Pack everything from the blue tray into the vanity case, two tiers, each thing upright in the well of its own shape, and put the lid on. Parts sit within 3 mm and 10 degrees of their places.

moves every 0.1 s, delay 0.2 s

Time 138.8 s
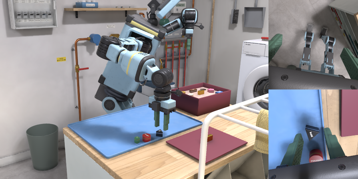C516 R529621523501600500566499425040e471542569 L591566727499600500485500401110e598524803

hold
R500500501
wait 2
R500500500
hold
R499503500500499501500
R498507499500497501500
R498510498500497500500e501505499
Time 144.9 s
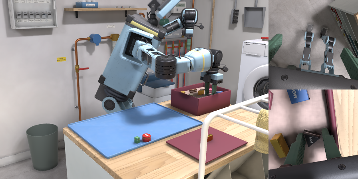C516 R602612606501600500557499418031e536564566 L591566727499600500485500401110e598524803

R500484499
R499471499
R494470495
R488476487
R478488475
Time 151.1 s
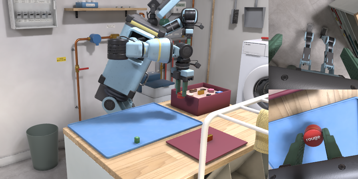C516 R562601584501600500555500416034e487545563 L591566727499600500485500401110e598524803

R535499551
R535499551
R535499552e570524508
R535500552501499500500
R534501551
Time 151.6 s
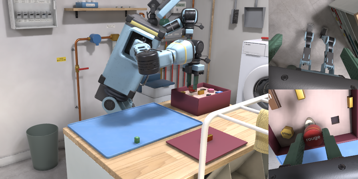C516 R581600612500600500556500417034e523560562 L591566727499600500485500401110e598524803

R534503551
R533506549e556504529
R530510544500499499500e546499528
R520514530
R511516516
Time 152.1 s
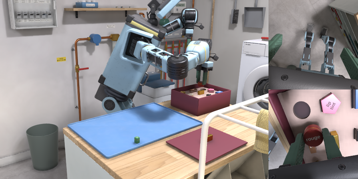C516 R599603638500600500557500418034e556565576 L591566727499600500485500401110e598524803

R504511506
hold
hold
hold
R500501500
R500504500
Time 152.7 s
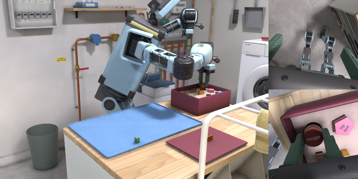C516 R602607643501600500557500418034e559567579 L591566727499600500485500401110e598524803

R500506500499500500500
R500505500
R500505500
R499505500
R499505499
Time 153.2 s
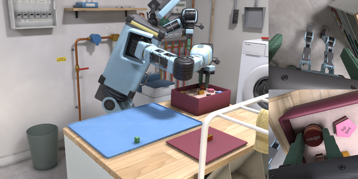C516 R602610643501600499557499418034e559569580 L591566727499600500485500401110e598524803

R500505499
R500504500
R500502500
hold
hold
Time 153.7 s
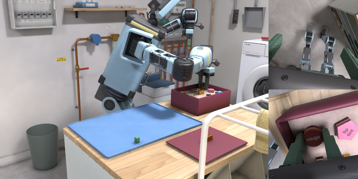C516 R602612642501600499557499418034e559569579 L591566727499600500485500401110e598524803

R500501500500500500510
R500501500500500500507
hold
hold
R500492500
R499476498
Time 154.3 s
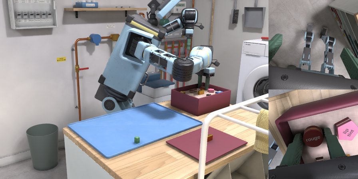C516 R602612642501600499557499418041e559570579 L591566727499600500485500401110e598524803

R496465494e498479494
R490466486500499500500e489472487
R481476474e475478479
R473490462500499500500e459489473
R467501454500498500500e445495470
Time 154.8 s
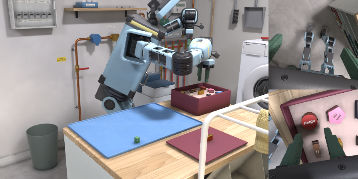C516 R597598636501600499558499419041e554560574 L591566727499600500485500401110e598524803

R464507451501498501500e435495472
R462509449500498501497
R463509449500498500500
R463510449500497500500
R462510448
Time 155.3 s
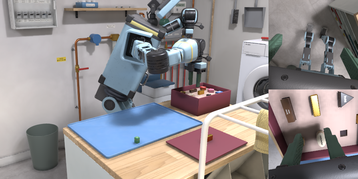C516 R578601610501600500561500421038e518556561 L591566727499600500485500401110e598524803

R462510448500498500500
R463510448500498500500e437482512
R463509449499498500492e445485516
R463509449499498500500e451485518
R463509448500498500500e459487518
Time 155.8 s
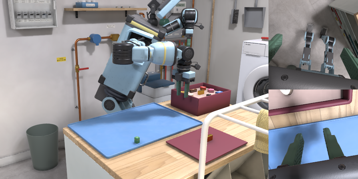C516 R558607582501600501564500423030e482546565 L591566727499600500485500401110e598524803

R462510448500498501500
R463510449500497500500
R462510449499497500500e479495514
R463509449499498500500e484498511
R463509449500498500500e488500508
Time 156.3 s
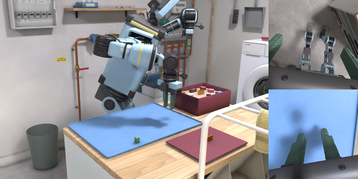C516 R537612553501600501567500426030e464540574 L591566727499600500485500401110e598524803

R463510449500498500500e494500504
R463510449499498500500e498503501
R463510449499497501500e502505498
R463509449e505510495
R467509453499498500500
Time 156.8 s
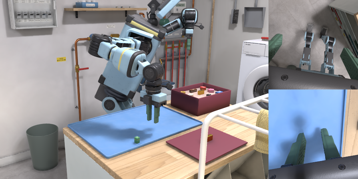C516 R516618526501600501570500429030e461542576 L591566727499600500485500401110e598524803

R473508462499498500500
R482505474
R493501488
R499500497
hold
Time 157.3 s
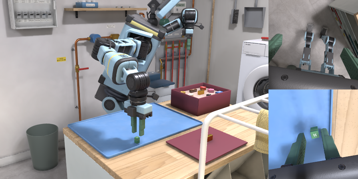C516 R504621508501600500572499430030e465545572 L591566727499600500485500401110e598524803

hold
R499505499
R498510498
R499510498
R500509499
R500508500
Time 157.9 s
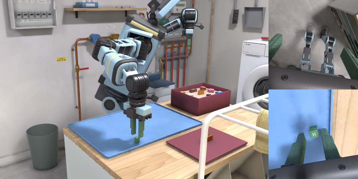C516 R503624508501600500572499430030e466546572 L591566727499600500485500401110e598524803

R500507500500499500500
R500505500
hold
R500500500
R500499500500500500480
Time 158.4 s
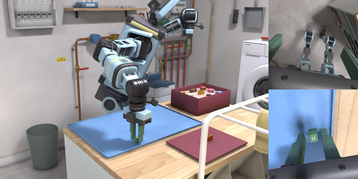C516 R503627508500600500572499431030e467547571 L591566727499600500485500401110e598524803

hold
R500500500
hold
hold
hold
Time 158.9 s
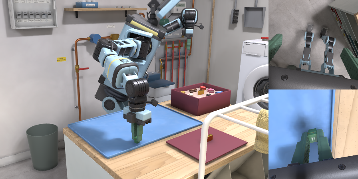C516 R503627508500600500572499431015e467547571 L591566727499600500485500401110e598524803

R509493510500501500500
R520486521500502500500e492494505
R531483534500502500500e491493506
R539483542501503500500e494491505
R543484547501503500500e499491502
R544485548501503500500e501495500
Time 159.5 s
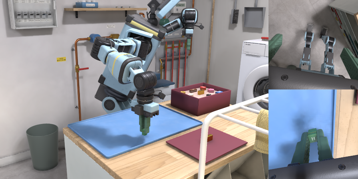C516 R515620521501600500570499429015e463543574 L591566727499600500485500401110e598524803

R544485548501503500500e505498497
R545485548500503500500e511500493
R545486548501503500500e516503490
R545486548501503500500e520504488
R544486548501504500500e527507486
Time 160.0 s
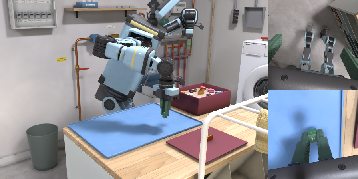C516 R540612547500600500566500425015e468542571 L591566727499600500485500401110e598524803

R544486548500504500500e533511484
R545486548500503499500
R545486547501503499500
R545488548501503500500
R544489548500503500500
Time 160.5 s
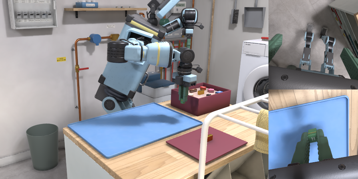C516 R564604573501600500561500421015e487547563 L591566727499600500485500401110e598524803

R540497544500503500500
R535505538500503500500
R523514525
R511519512
R503514504
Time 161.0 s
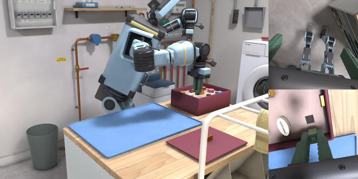C516 R584604594500600500557500418015e514556560 L591566727499600500485500401110e598524803

hold
R500501500
hold
hold
R499502500
R500505500
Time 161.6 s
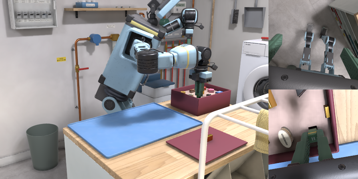C516 R585607595501600500557500418015e515557561 L591566727499600500485500401110e598524803

R500506500
R500505500
R500505500
R500505500
R500505500
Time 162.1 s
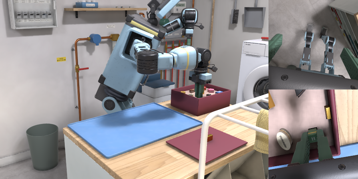C516 R584610595500600500557500418015e515557561 L591566727499600500485500401110e598524803

R500505500
R500504500
hold
hold
R500501500500500500510
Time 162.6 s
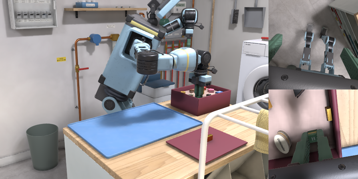C516 R584612595500600500557500418015e515558561 L591566727499600500485500401110e598524803

R500501500500500500507
hold
hold
R500492499
R500480498
